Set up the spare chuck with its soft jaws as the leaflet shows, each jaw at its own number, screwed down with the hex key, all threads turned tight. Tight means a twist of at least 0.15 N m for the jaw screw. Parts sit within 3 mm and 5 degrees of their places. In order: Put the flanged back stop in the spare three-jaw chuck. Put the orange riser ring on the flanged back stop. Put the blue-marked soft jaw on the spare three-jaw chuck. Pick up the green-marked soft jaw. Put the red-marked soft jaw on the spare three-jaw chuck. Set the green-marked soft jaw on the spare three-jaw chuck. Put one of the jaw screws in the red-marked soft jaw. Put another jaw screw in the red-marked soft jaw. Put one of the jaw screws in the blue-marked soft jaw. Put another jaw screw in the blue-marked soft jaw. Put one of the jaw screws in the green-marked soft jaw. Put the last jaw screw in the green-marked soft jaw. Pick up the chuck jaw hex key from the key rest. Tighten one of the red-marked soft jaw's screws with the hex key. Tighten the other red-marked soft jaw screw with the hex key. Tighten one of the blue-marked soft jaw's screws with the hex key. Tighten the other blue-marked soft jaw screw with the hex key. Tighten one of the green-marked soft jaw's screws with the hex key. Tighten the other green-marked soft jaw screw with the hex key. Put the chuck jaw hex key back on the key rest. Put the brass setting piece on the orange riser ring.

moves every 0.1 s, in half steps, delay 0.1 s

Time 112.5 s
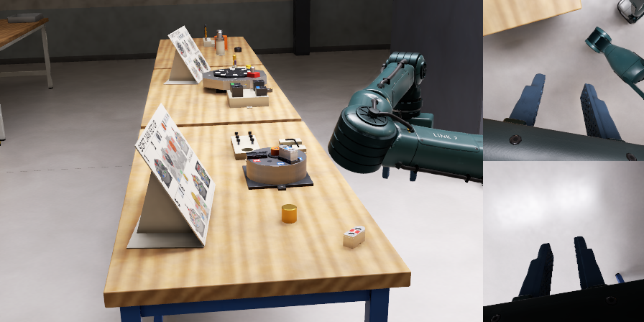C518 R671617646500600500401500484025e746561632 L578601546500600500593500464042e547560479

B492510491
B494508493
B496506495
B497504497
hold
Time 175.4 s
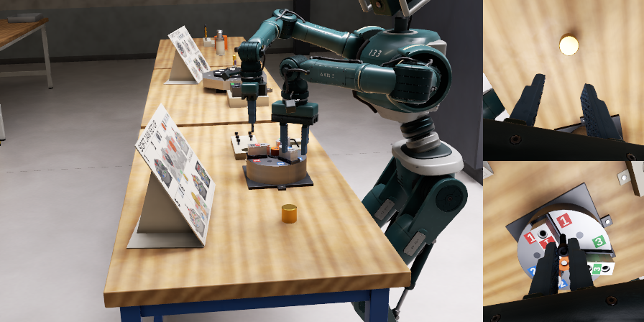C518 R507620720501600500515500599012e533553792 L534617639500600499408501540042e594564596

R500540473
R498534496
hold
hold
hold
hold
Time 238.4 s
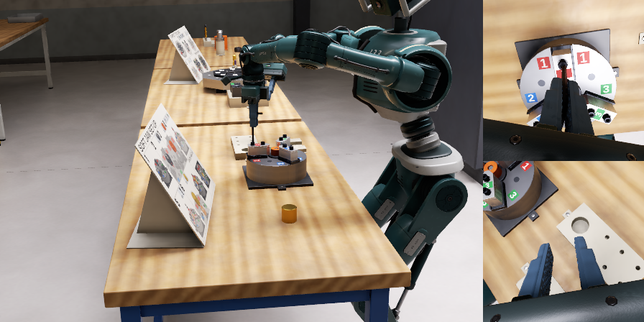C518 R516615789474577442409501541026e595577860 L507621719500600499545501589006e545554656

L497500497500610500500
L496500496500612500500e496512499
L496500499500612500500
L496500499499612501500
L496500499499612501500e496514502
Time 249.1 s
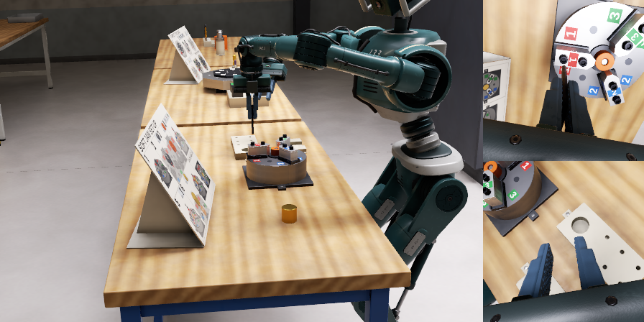C518 R516616789475577442409501541026e595577860 L507614718500600499597500525006e546553655

L504500504500384500500
L503500506500382500500e506480508
L503500506500382500500
L502498504501384501500e508474512
L500500503501382501500
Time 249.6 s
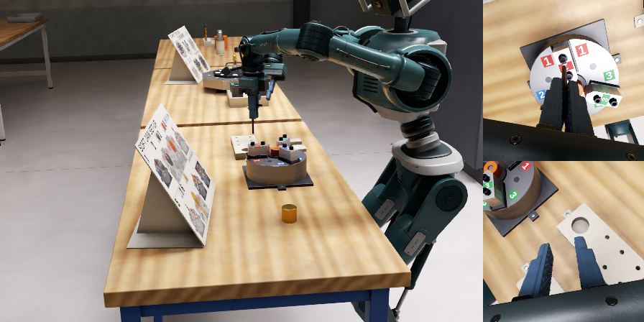C518 R516616789474577442409501541026e595577860 L508614719500600499510501599006e548547658

L499500504500382500500
L497500506500384500500e508478518
L497500506500384500500
L497500503500384500500e509476519
L496500502500384500500
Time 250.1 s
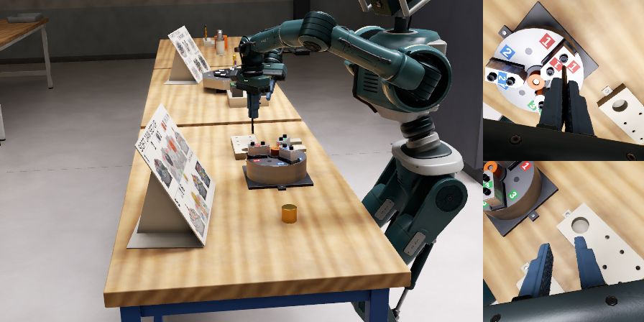C518 R516615789474577442409501541026e595577860 L507614720500600499416501554006e550541663

L494498500500392503500
L497500500499432501500e508486512
L500500500500476500500
L500500500
hold
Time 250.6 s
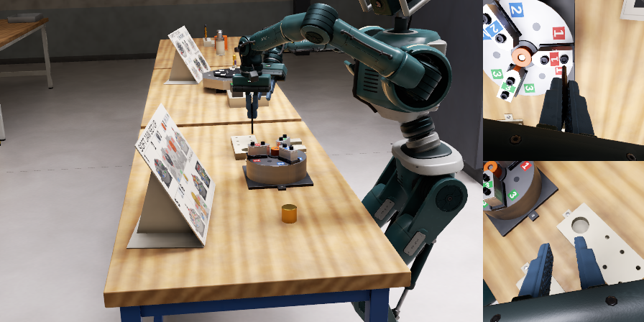C518 R516616789475577442409501541026e595577860 L506614721500600499401500515006e551538665

L500500500500500500500
hold
L500502500
L500520500
L500536500
L500530500
L500514500
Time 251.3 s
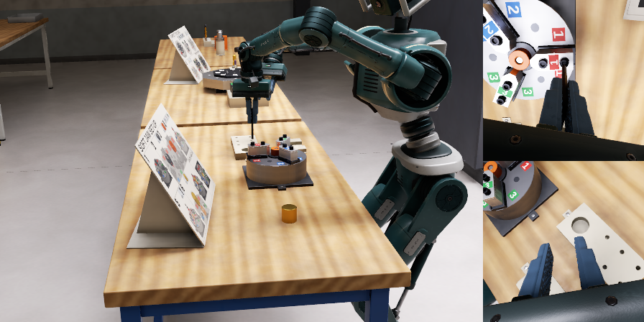C518 R516616789475577442409501541026e595577860 L506620721500600499401500515006e550541665

L500508500
L500508500
hold
hold
L503500500500548500500e498506493
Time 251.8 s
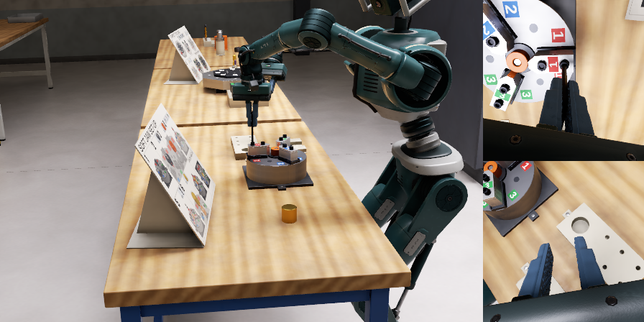C518 R516616789474577442409501541026e595577860 L506621721500600499402500519006e549542665

L504500498501598499500
L504500498501616499500e492522479
L503500497500616500500
L504500496500616500500e492520482
L501500496500616500500
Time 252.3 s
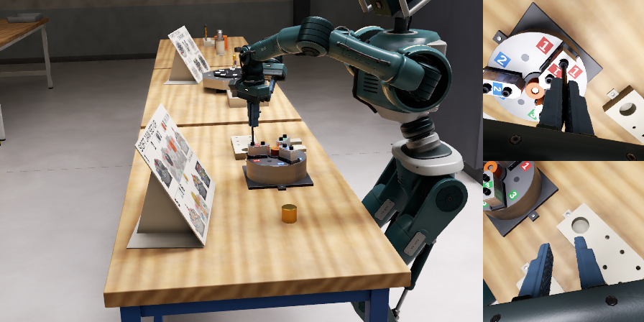C518 R516615789474577442409501541026e595577860 L507621720500600499471501596006e548547660

L501500496500616500500e494520486
L501502496499616499500
L498500496499616499500e494520492
L497500494500618500500
L497500497500618500500e495518490
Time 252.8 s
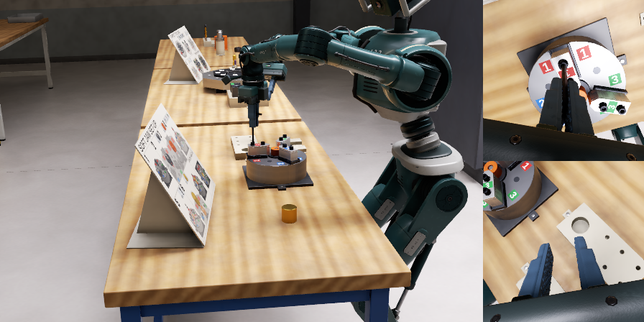C518 R516616789474577442409501541026e595577860 L507621718500600499573500569006e546553656

L497500497500616500500
L496500499500616500500e496518496
L494502497500616500500
L494500500500616500500e496516499
L496500502500618500500
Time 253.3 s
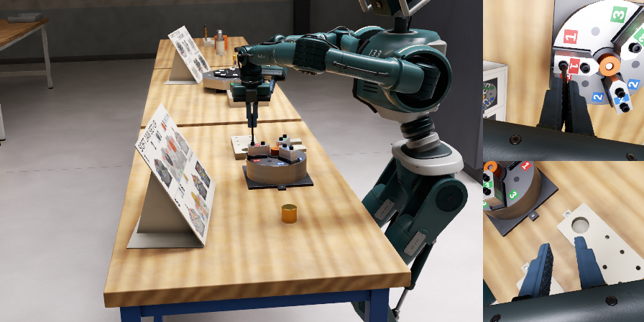C518 R516615789474577442409501541026e595577860 L506621718501600499597499477006e545558655

L496500502500618500500e496514502
L496502502500616500500
L496500504499616501500e497512503
L497500506500616500500
L499500504500616500500e497510503
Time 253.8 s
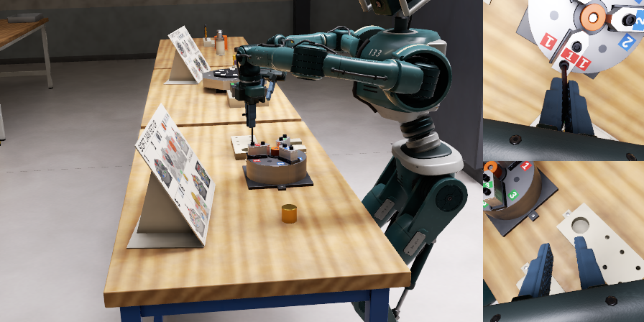C518 R516616789474577442409501541026e595577860 L505621719501600498523498403006e543562656

L500500506500616500500
L502500507500618500500e499510501
L502500504500608500500
L501494501500568500500
L500490500500524500500
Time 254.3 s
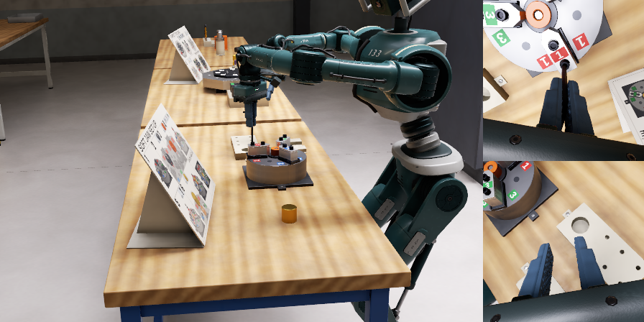C518 R516616789475577442409501541026e595577860 L505621720500600498434499425006e543565656

L500492500
hold
hold
L499494499500450500500e503486500
L498488496500402500500
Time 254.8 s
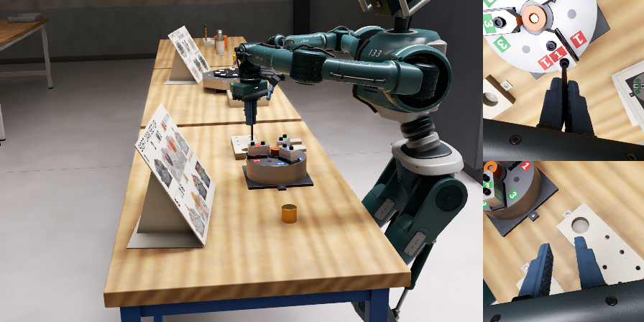C518 R516615789474577442409501541026e595577860 L505619720500600498454499411006e543563656

L498486496500386500500e504482498
L500488494500384500500e506482497
L500488494500382500500e506480497
L503490494500382500500e506480497
L504488496500384500500e506480497
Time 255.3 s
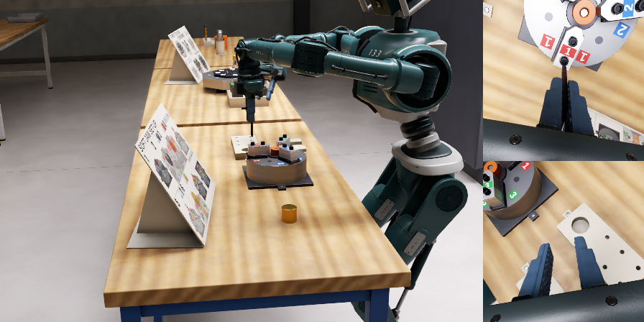C518 R516616789474577442409501541026e595577860 L505615718500600499559499419006e544558656

L504490496500384500500e506478500
L504494498500382500500
L506498500500382500500
L506498500500384500500e506482503
L504498501500384500500
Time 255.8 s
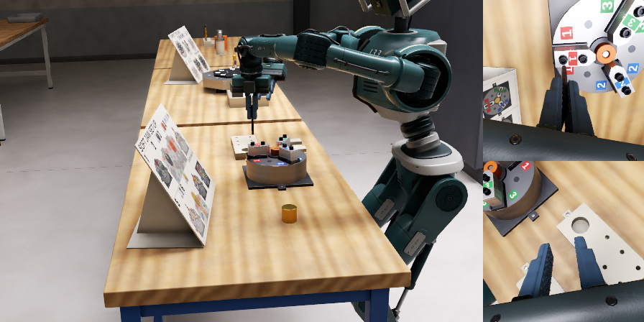C518 R516616789475577442409501541026e595577860 L507614718500600499599500516006e546553655

L506500503500384500500e506478505
L504502504500384500500
L503500503500382500500e508478510
L502500504500382500500
L502500504500382500500e508476512
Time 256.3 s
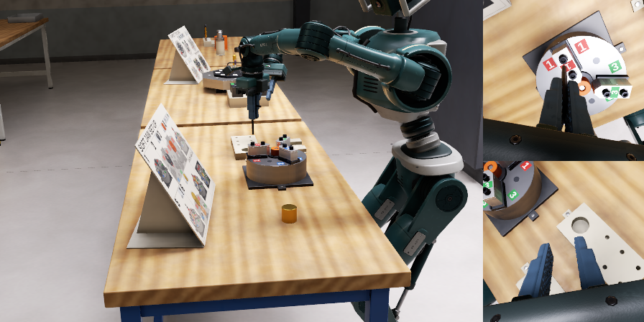C518 R516616789475577442409501541026e595577860 L508614719500600499540501592006e548547658

L500500506500384500500
L499500504500384500500e509476517
L499500504500384500500
L496498504500382503500
L497500503499384501500e511476521
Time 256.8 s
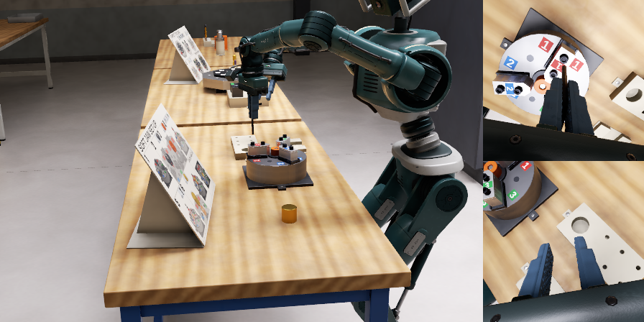C518 R516616789475577442409501541026e595577860 L507614720500600499436501577006e550541662

L496500502500382500500
L496500502500390500500e512478522
L497500500500432500500
hold
hold
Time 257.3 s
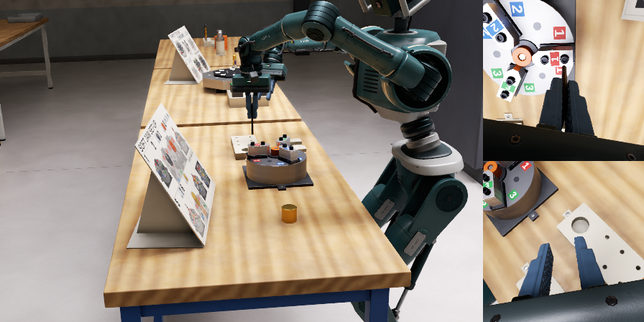C518 R516616789475577442409501541026e595577860 L506614721501600499401501513006e552537667

hold
L500520500
L500536500
L500530500
L500514500
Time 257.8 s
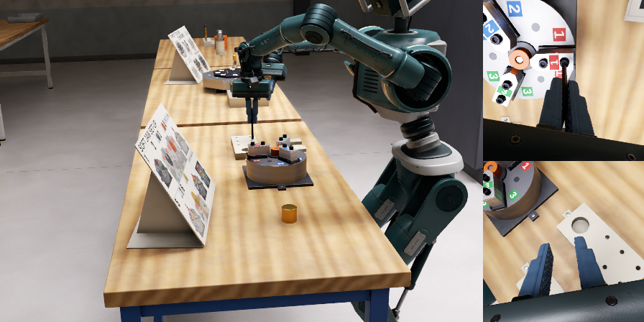C518 R516616789475577442409501541026e595577860 L506620721501600499401501513006e551539667

L500508500
L500508500
hold
L500502500
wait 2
L503502500500548500500e497506492
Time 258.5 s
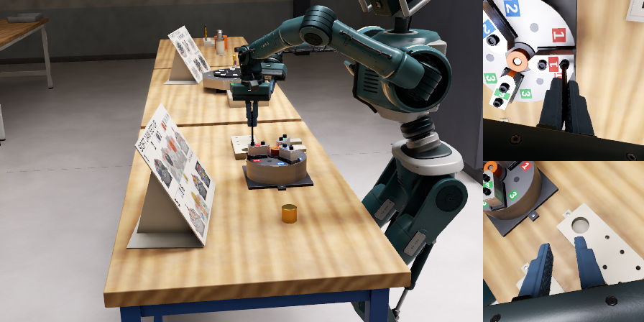C518 R516616789474577442409501541026e595577860 L506621721500600499401501513006e550540667

L504502498500598500500
L504502498500616500500e489522476
L503502497501616499500
L503502497501616499500e492522479
L503502497501616499500
